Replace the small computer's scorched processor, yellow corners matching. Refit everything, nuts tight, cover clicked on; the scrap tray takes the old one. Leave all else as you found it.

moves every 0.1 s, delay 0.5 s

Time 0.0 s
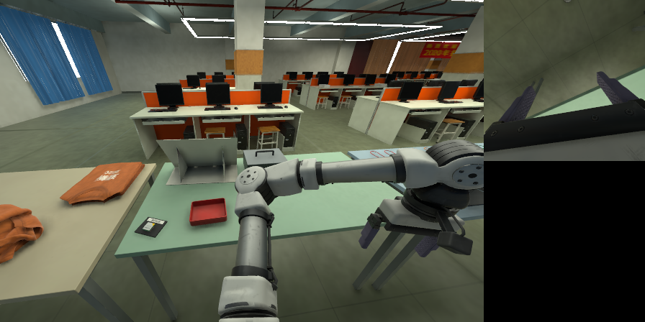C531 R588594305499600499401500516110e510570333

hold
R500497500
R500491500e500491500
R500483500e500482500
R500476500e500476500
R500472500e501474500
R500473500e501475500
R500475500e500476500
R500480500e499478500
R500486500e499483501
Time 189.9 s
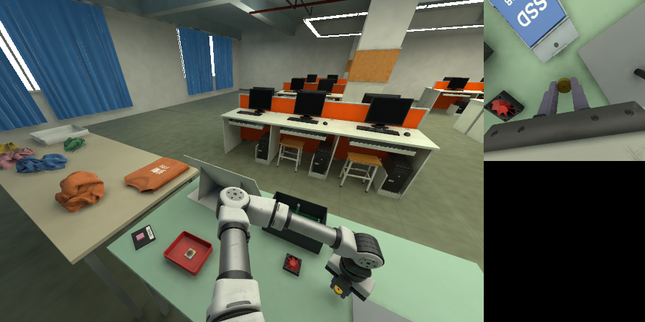C531 R580660309500600499565499424023e494587334

R497478551500450500500e497491499
R496482553500450500500
R496486554501450500500
R496492554501450500500
R497499552500451500500
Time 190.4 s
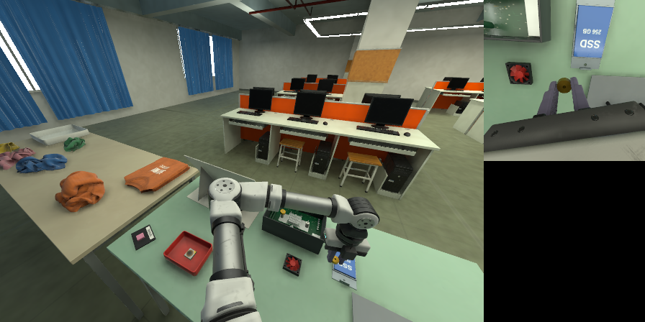C531 R579642326500600499599500488023e488579333

R497506548500451500500
R498514537500454500500
R498521526501459500500
R500527513501470500500
R500529505500481500500
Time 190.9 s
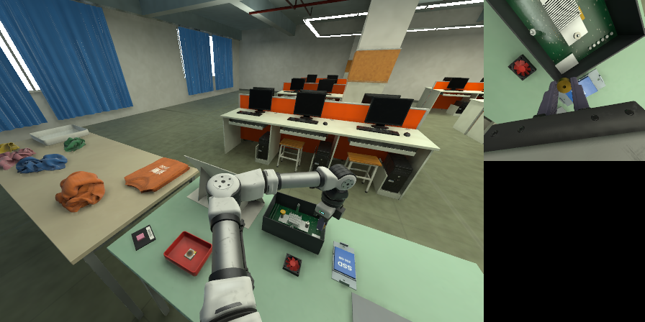C531 R577634350500600499577501564023e489575333

R500523501500491500500
R499515500
R500506500
hold
hold
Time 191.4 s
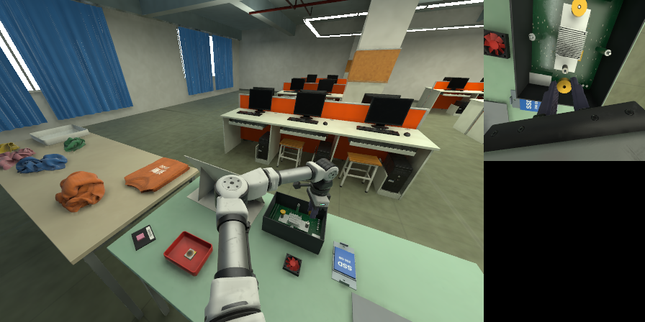C531 R576640370500600499508501600023e493578334

R500501500
R499503500
R499504500
R499504500
R500505500
R500505500
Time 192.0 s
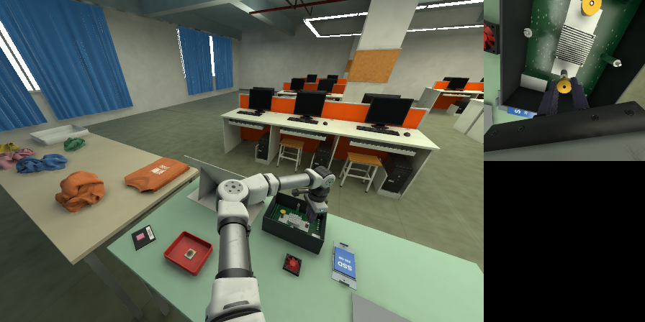C531 R576649370500600499496501600023e494581334

R500505500
R500505500
R500506500
R500505500
R500503500
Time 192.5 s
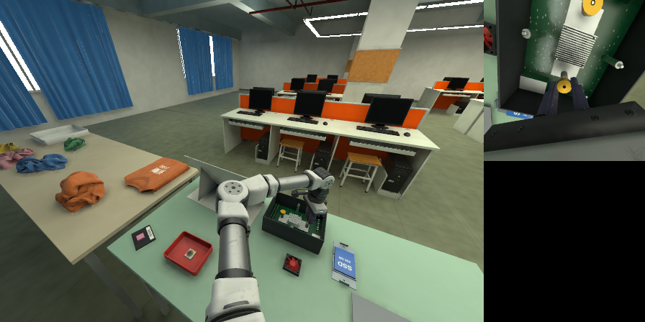C531 R575650370500600499496501600023e494582334

hold
hold
R500501500500524500500
R500501500500549500500
R500501500500562500500
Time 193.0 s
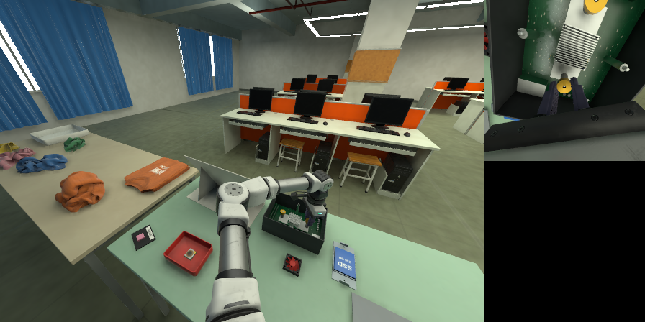C531 R575653370500600499496501600023e494583334

R500501500500564500500e499504501
R500501500500564500500
R500501500500563500500
R500501500500563500500
R500501500500563500500
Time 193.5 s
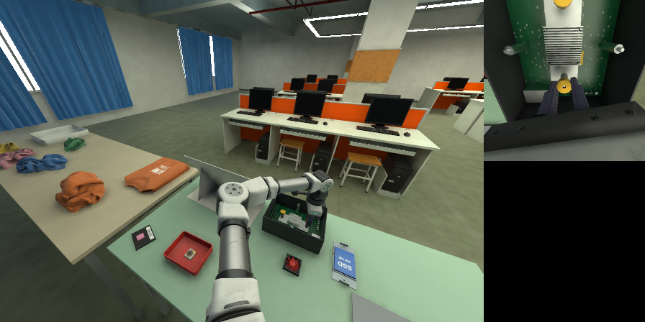C531 R575653370500600499538501592023e494584334

R501501500500563500500
R501501500500563500500
R501501500500563500500
R501501500500563500500
R501501500500563500500
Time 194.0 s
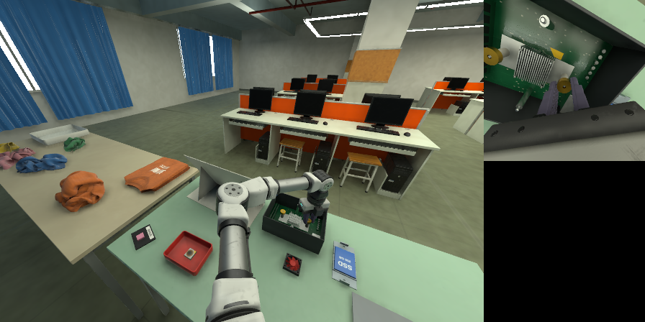C531 R575653370500600499600500505023e494584334

R501501500500563500500
R500501500500563500500
R500502500500563500500
R500502500500563500500
R501502500500563500500
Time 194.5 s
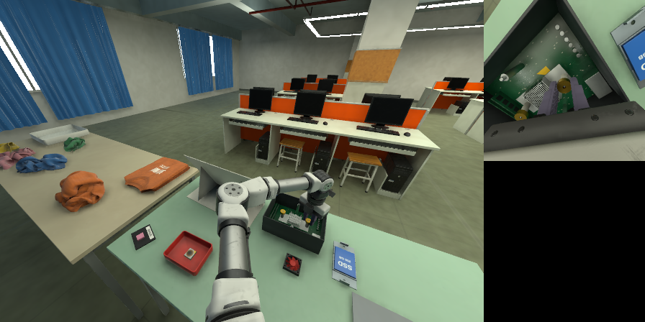C531 R575653370500600499548500412022e494584334

R501502500500563500500
R501502500500563500500
R500502500500563500500
R500502500500561500510
R501502500500550500509
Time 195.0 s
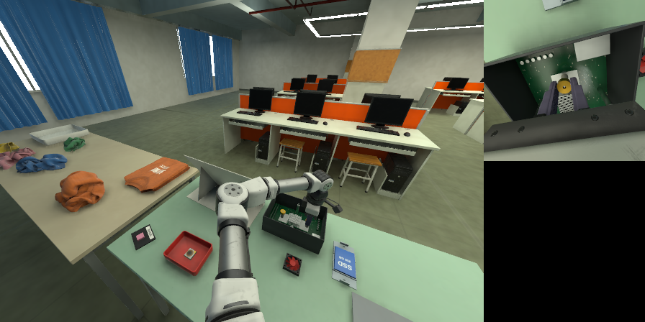C531 R575653370500600499451499413022e493584334

R501502500500532500500
R501502500500495500500
R500501501500460500500
R500499500500441500500
R500499500500437500500
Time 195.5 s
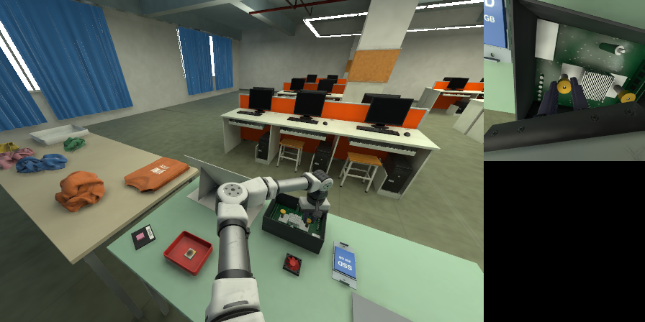C531 R575653370500600499401501515022e493584334

R500500500500437500500
R500500500500437500500
R500500500500437500500
R500500500500437500500
R500500500500437500500
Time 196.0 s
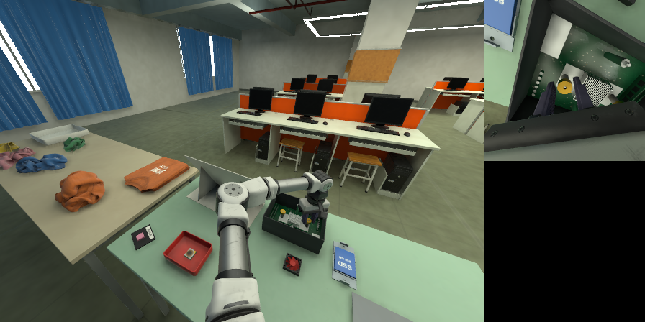C531 R575653370500600499401500484031e494584334

R500500500500437500500
R500500500500437499500
R500500500500437499500
R499500500500437500500
R500500500500437500500
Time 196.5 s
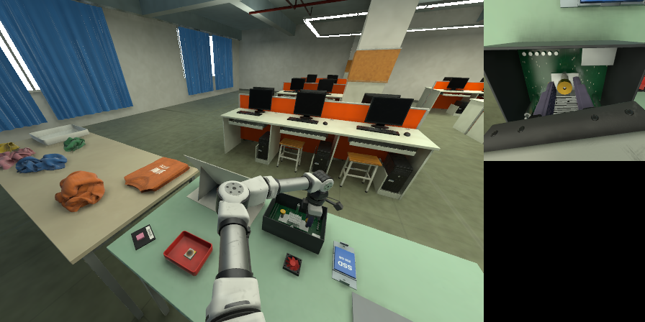C531 R576653370500600499483499401031e494583334

R500500500500437500500
R500500500500437499500
R500500500500437500500e497515500
R500500500499437500500
R500501500499437500500
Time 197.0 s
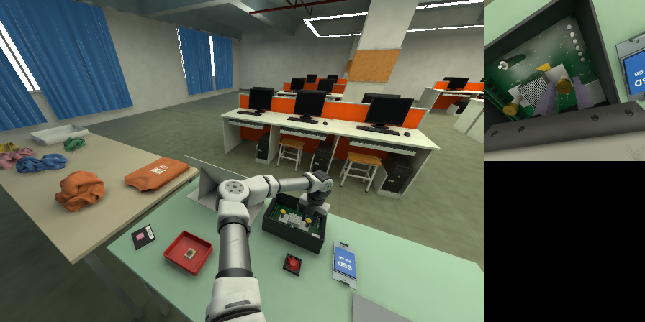C531 R575653370500600499581500442031e494581334

R500499501500437500500
R500500500500437500500
R500500500500439500469
R500500500500450500500
R500500500500464500500
